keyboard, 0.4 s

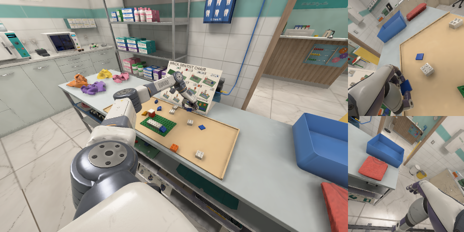R 537 211 -280, 0 100 0, 78 0 62, 96, tips 15 -12 123, 21 106 124, 4 106 125, -13 107 122, -28 104 102. L 101 467 631, -1 100 0, -94 -1 34, 14, tips 17 -26 107, 17 -69 107, 7 -43 64, -10 -41 57, -22 -41 52. Base. Head 52 39. Camera 518, 0 63 78, 100 0 0

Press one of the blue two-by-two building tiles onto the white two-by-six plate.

L> a47 r18 s32 k1 q21 x14 middle 0 -1 -2 ring 0 -1 -1 little 0 -1 -2
